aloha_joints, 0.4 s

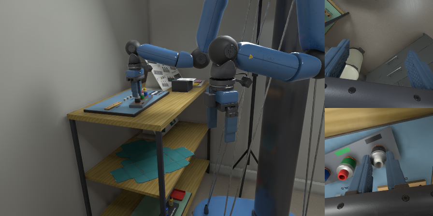R joints 17 7 101 0 -108 20, 456 -332 940, 0 0 -100, 61 79 0, 25. L joints 0 -23 129 0 -106 0, 287 215 939, 0 0 -100, 0 100 0, 94. Torso joints 794. Base. Camera 578 749 1200, -21 -93 -30, -97 24 -5
[-0.002, -0.403, 2.254, 0.000, -1.852, 0.002, 1.00, 0.300, 0.119, 1.759, -0.002, -1.877, 0.355, 0.27, 0.794, 0.000, 0.000, 0.000]

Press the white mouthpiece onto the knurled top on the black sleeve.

[-0.002, -0.403, 2.253, 0.000, -1.851, 0.002, 1.00, 0.300, 0.121, 1.769, -0.002, -1.889, 0.355, 0.32, 0.795, 0.000, 0.000, 0.000]
